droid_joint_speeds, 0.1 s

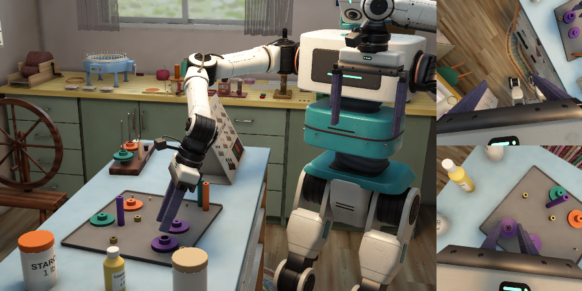R joints 88 25 -107 67 -108 71 90, 639 -243 827, 28 -24 -93, -66 -75 0, 43. L joints 123 39 -96 102 -62 99 -116, 410 161 1101, 0 0 -100, 0 -100 0, 128. Torso joints 345. Base. Camera 1489 536 1419, -77 -55 -32, -59 81 1

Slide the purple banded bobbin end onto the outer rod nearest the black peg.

[-0.13, -0.05, -0.03, -0.10, -0.06, -0.11, 0.02, 0.67, 0.00, 0.00, 0.00, 0.00, 0.00, 0.00, 0.00, 0.00, 0.000, 0.000, 0.000, 0.00]
